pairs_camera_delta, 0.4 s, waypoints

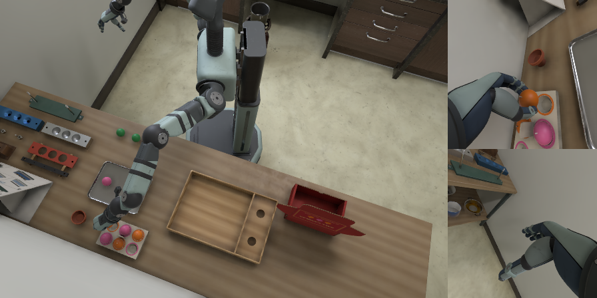R -526 -565 1495, -2 40 92, -100 1 -3, 81, tips 13 -10 103, 18 89 104, 3 90 105, -11 90 102. L -460 293 1251, -2 40 92, 93 -33 16, 33, tips 13 -16 104, 20 -62 105, 5 -62 105, -9 -35 47. Base. Camera 1354, 2 -40 -92

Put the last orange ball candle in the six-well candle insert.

R: position x=+0 y=+0 z=+0 rotation rx=+0.3 ry=+0.4 rz=+0.4 | L: position x=-1 y=+19 z=+44 rotation rx=+0.4 ry=-0.2 rz=-0.1 grip=-15 thumb thumb_x=+1 thumb_y=-12 thumb_z=-2 index index_x=-1 index_y=+6 index_z=-1 middle middle_x=+0 middle_y=+7 middle_z=-2 ring ring_x=+0 ring_y=+0 ring_z=+0 | base forward=+0 left=+0 turn_left=+0.0
